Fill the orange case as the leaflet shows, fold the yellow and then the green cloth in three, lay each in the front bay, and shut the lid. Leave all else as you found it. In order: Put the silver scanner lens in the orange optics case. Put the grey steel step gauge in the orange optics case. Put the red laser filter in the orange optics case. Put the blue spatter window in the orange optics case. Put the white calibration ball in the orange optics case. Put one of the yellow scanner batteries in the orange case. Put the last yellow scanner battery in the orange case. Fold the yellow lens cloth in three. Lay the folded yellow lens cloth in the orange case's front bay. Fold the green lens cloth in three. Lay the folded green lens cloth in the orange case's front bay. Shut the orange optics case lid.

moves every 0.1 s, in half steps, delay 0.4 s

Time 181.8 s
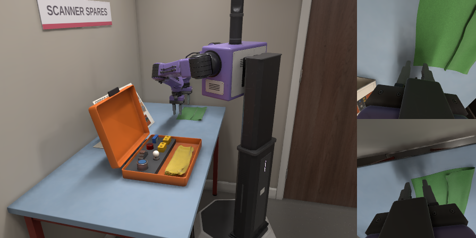C520 R513648732501600500596499474032e562543684 L496648673501600500596499473031e477560598

R500500500
hold
hold
R500516494 L510514495503500499500
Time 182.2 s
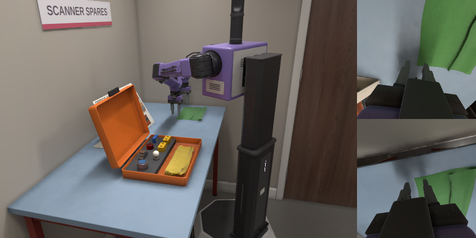C520 R512647733500600500596500473035e561545684 L495647673500600499596500473034e477560598

R500532489 L518528492
R501542487500502500500 L519540490
R501542492 L513540494
R500528496 L508528497
R501516498
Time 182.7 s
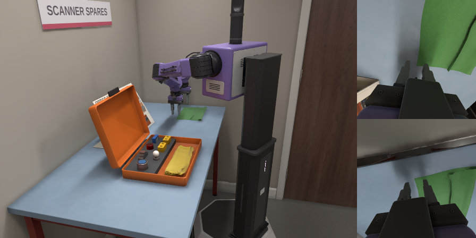C520 R512648732500600500596500473035e561546684 L495648673500600500596500473034e477560598

hold
hold
L500500500
hold
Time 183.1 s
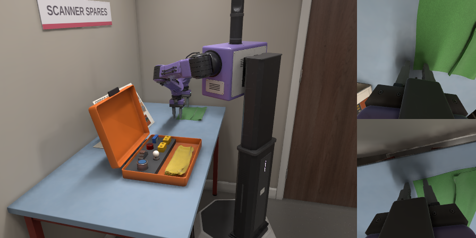C520 R512654731500600500596500473035e561551683 L497654672500600500596500473034e479563598

R500502500 L500502500
R503504499 L503504499
R505506498 L503506499
R507506498 L505506498
R507506498500500500493 L507506498500500500494
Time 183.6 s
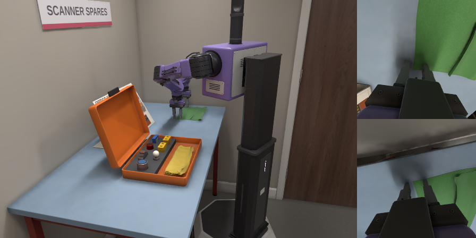C520 R512655731500600500596500473035e561552683 L498654672500600500596500473034e479563598

R508506497 L510504497
R510506497500500500490 L508504497500500500494
R510506497 L508506497
R509506499500500500492 L507506498500500500492
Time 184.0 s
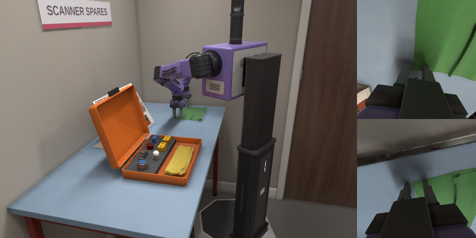C520 R512655731500600500596500473035e561551683 L498655672500600501596500473034e479563598

R510506497 L510506497
R509506499500500500496 L509506499499500502496
R510506497 L510506497
R509508499498500499497 L507506498500500500497
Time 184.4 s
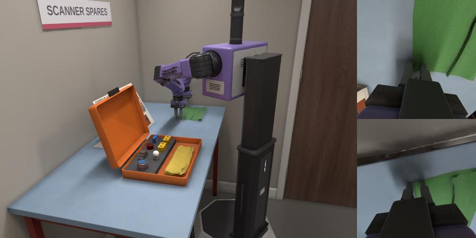C520 R514655730500600500596500473014e561550683 L500655671501600501596500473014e479563598

R509508499 L505506498
R506506500498500499495 L503506497500500500495
R504506500
R503508499500500500500
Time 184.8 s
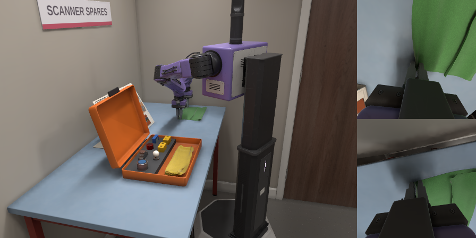C520 R515655730500600501596500473004e561548684 L501655671500600501596500473004e479563599

hold
hold
L500506500
hold
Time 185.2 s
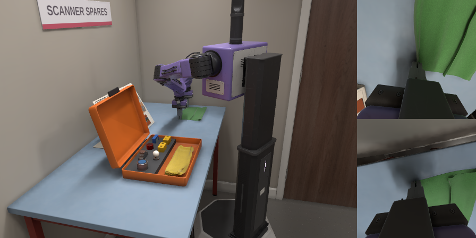C520 R515655730500600500596500473002e562548684 L502655671500600501596500473002e479563599

hold
R514488497 L512488496
R528470494 L524470492
R542450490 L538450489
R553438484 L551440485e490462503
R564442479 L561444480e493466502
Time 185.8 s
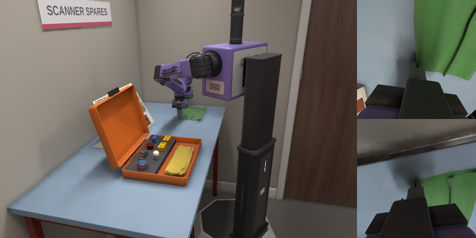C520 R515655730500600501596500473002e562547684 L502655671500600501596500473002e479563599

R571454476 L571456478
R575478477 L572478478498500499500
R577500478 L572500478
R572520478 L570520479
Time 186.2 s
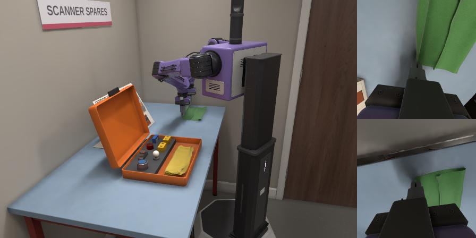C520 R521649729500600501596500473002e563536685 L507649670500600501596501473002e478558599

R568532479 L565532480e526518516
R556538481 L556538481e525526514
R549538484 L547538484e522524510
R539536487 L539536487e519520507
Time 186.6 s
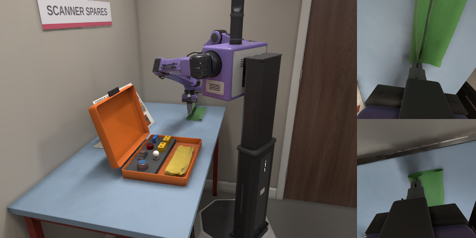C520 R534645725500600500596500473002e568524685 L520644666500600500596500473002e479554601

R533530491500500500510 L533530491500500500510e519520507
R529522492500500500509 L529522492500500500509
R524512492500500500510 L524512492500500500510
R523504491 L522504493
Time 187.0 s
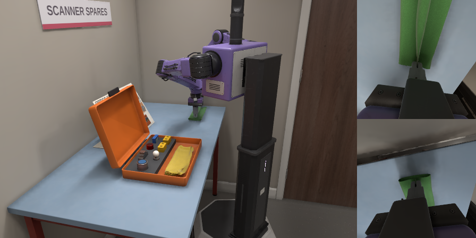C520 R544650722500600500596500473002e570523688 L529650663500600500596500473002e483557603

R523500491 L523500491
R524498492 L524498492
R527496491 L529496492
R529486492 L529486492
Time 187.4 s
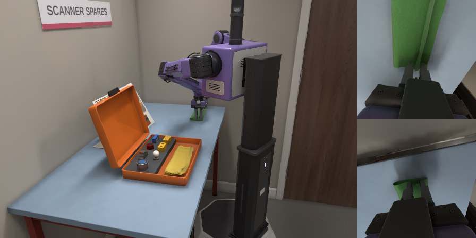C520 R548654721500600500596500473022e572525689 L534654662500600500596500473022e486560605

R524476494500498500500 L524476492500498500500
R511476498500486500500 L510476497500486500500
R500482500500472500503 L498482499500474500503e497490501
R492490503500462500500 L490490503500462500500e494492498
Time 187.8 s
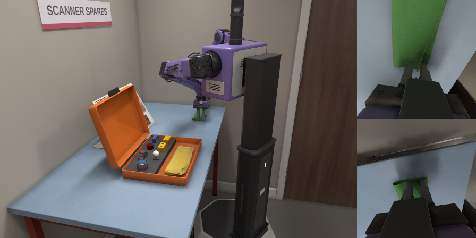C520 R552654719500600500596500473022e574523690 L538653661500600500596500473022e487559606

R490492505500456500504 L485492505500456500500e494496498
R487494506500454500500 L485494505500454500500
R487494506500454500500 L485494505500454500504
R487494506500454500500 L485494505500454500500
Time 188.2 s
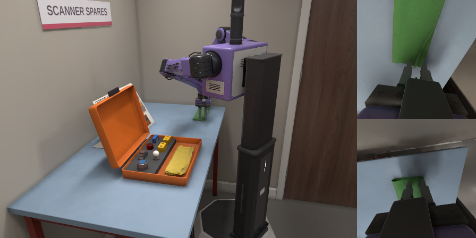C520 R555650719500600500598500479023e576519690 L540650660500600500598500479025e488557607

R487494506500454500504 L485494505500452500500
R487494506500452500500 L485492505500452500500e497490501
R487494506500452500500 L485494505500452500504e494492498
R489492507500452500500 L483494504500454500500
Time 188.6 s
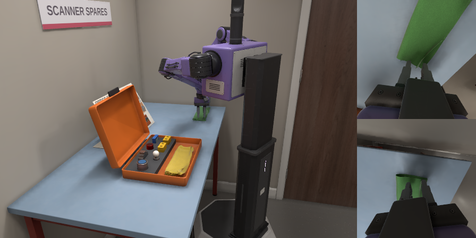C520 R553649720500600500600500504027e577519691 L537649661500600500600500504029e487555606

R487492506500454500504 L483494504500454500500
R487492506500454500500 L483494504500454500500
R487494506500454500500 L485494505500452500504
R487494506500452500500 L485494505498452499500e496494499
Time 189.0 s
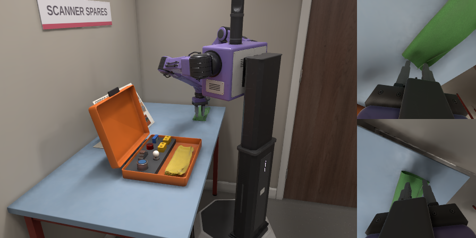C520 R550648721500600500594500534031e579520692 L535648662500600500594500534033e486553606

R489494507500452500503 L485492505500454500500
R487494506500454500500 L485492505500454500500
R487494506500454500500 L485492505500454500504
R487494506500454500500 L486494503498452499500
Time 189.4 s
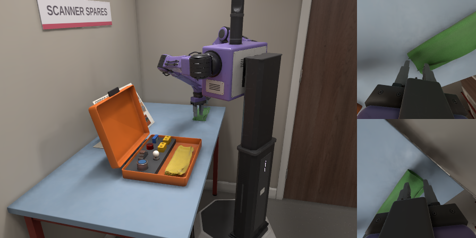C520 R548647722500600500582500558035e581520693 L532647663500600500582500558037e485551606

R487492506500452500504 L485494505500452500500e498488499
R487494506500452500500 L485494505500452500500e496494499
R487494506500454500500 L485494505500454500503
R490494505500458500500 L485494505500458500500
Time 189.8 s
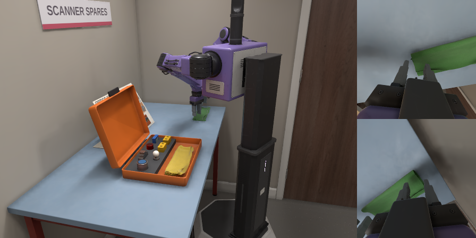C520 R546646723500600500566500575038e583521694 L530646663500600500566500575041e485549606

R490494505500462500500 L486494503500462500500
R492496503500474500500 L490496503500474500500
hold
hold
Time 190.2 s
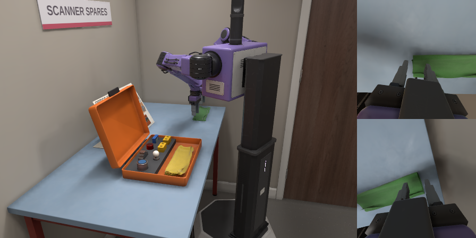C520 R544645724500600500541500591042e585522695 L527645664500600500541500591044e485547606

hold
hold
R516518491496498500500 L515508495502498501500
R530534484492496503500 L528518494504498500500
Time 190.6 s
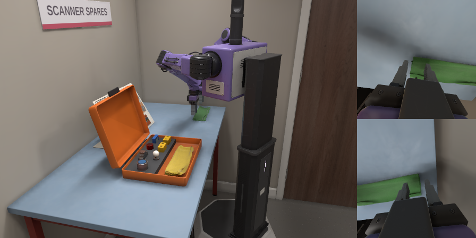C520 R543644724500600499527501596042e586523696 L526644665500600500527500596044e484546606

R533550480 L538532491507498498500e512518507
R525552486e511536515 L538542491507498498500
R514540492 L527544491
L515540495
L505526498
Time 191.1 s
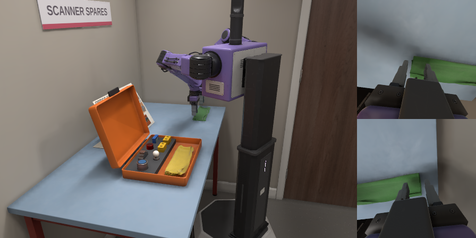C520 R545647723500600498526502596042e587525697 L527645664500600500526499596044e485546606

hold
hold
hold
hold
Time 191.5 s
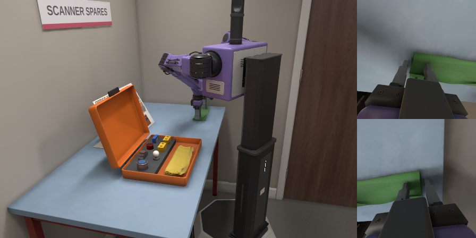C520 R548654722499600496525504597042e589529699 L532652663501600503526497597044e488550608

R498500499
R499502497 L499502502
R499504497 L501506503
R498506495 L502508505
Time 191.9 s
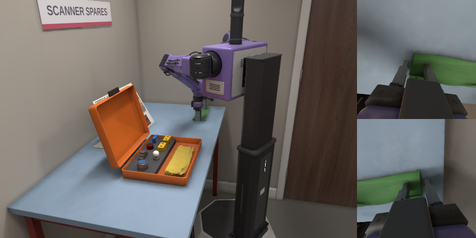C520 R548654722499600496525504597042e589529699 L533654663501600504526496597044e488551608

R498508493500500500495 L502508507500498500493
R497508490 L501504509
R497508490500500500491 L501502509500500500494
R497506490 L503502508
R498506489500500500490 L503504510500500500490
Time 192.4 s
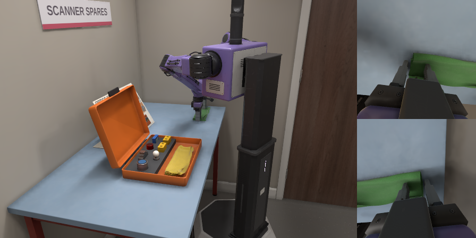C520 R548655721499600496525504597042e588530699 L533655664501600503526496597044e489552608

R498504489498500499490 L503504510500500500490
R499506491498500499496 L503506510500500500496
R497506490 L503506510
R497506490500500500493 L503506510500500500493
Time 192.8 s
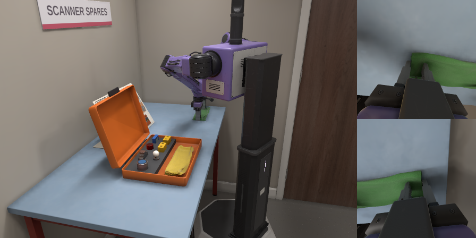C520 R547655720499600496525504597031e587530699 L533655665501600504525496597032e490552608

R498506489 L502506511
R499506491501500498495 L503506510500500500495
R498506493 L503506510
R498508493500500500495 L501506509
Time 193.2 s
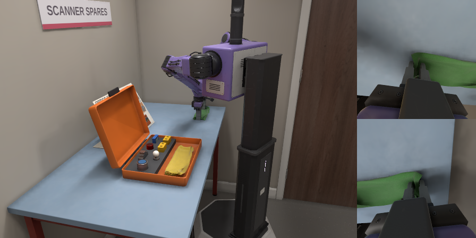C520 R547655718498600496525505597012e587530698 L534655666501600504525496597012e491553609

R500506496498500499495
R501506498498500499495
R501508498
hold
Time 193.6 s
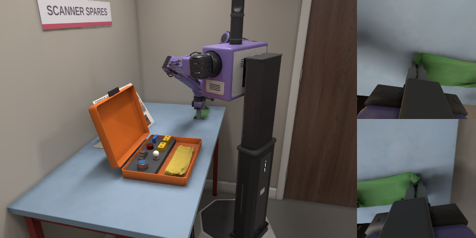C520 R546655717499600496525504597009e586529698 L534655668501600504525496597007e492554610

hold
L499504502
R500506500 L499506502
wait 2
R502508501
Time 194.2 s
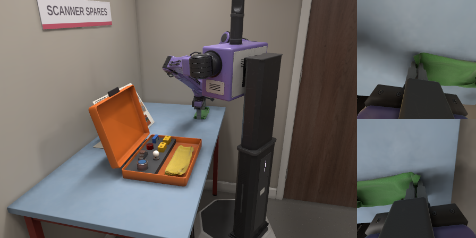C520 R546655716499600496526505597009e586529698 L534655668501600504525496597007e492554610

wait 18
L499508502
hold
L499506502
hold
hold
hold
hold
hold
hold
hold
hold
L499508502
hold
L499506502
hold
hold
hold
hold
hold
hold
hold
hold
hold
R504484500500502500500 L497484501500502500500
R506458500500504500500 L494458500500506500500
R508426501500508500500 L489426500500508500500e472448489
R511404500500512500500 L488406498500512500500e468440488
R510394497501514498500e523444490 L484396496500512500500e466438483
R508396495501514498500e533422476 L481396495498514499500e465438478
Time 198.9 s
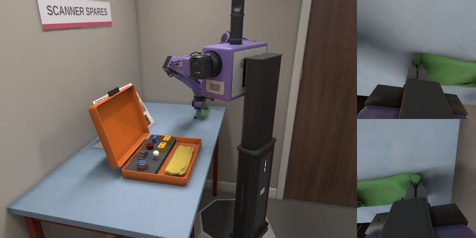C520 R546655716499600496526505597008e586528698 L534655668501600504525496597007e492553610

R500410489500518500500 L466410494498518499500e461446472
R494428483500522500500 L450430492498524499500e456464468
R487452473498530499500 L434452492498530499500e453480465
R483468466498536499500 L426468493500536500500e452492463
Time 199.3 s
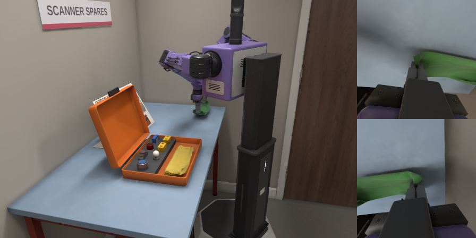C520 R548641716498600496531504595007e590517696 L532641668501600504531496595006e488544608

R478482457498538499500 L415482493500538500500e451504460
R473492453500540500500 L410492494500540500500e452510458
R470498448500540500500 L409498493500542500500e454520459
R466498449500542500500 L409500493500542500500
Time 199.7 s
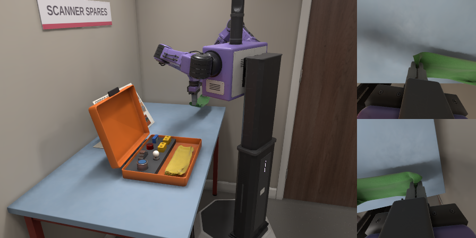C520 R548629715498600496540504592007e593507691 L527629667502600504540496592006e481537603

R468500449500538500500 L415502493500538500500
R470500454500534500500 L427500496500532500500
R480500467500522500500 L451500499499522502500
hold
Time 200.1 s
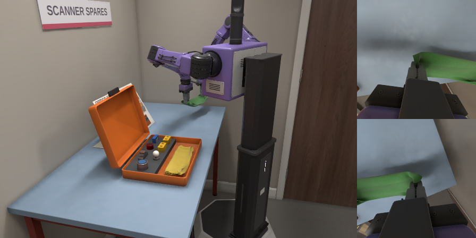C520 R543626707497600497561504579007e588502686 L511626666503600504561495579006e473538596

hold
hold
hold
hold
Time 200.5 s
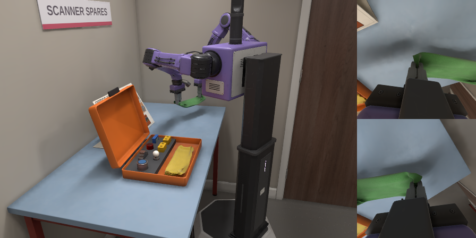C520 R539626699497600498575504565007e581500681 L499626665504600503575495565006e468540591

B500500505
B500500520
R498500499 L498500499 B500500538
B500500551
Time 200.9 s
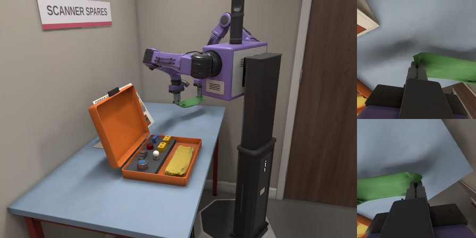C520 R538626698496600497577504564007e580500680 L498626665503600503577496564006e468540590

B500500553
L498500495 B500500546
B500500529
L504500501 B500500512
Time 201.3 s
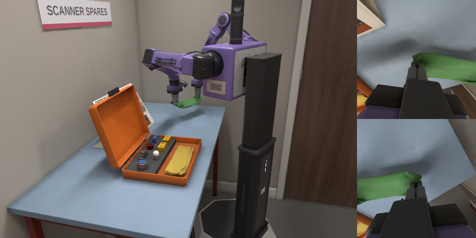C520 R534626697496600497574505567007e574500680 L495626662502600503574496567006e467540584

R507502505 L504500506 B498500507
B495500514
B493500525
R498496495 L498498493 B491500535
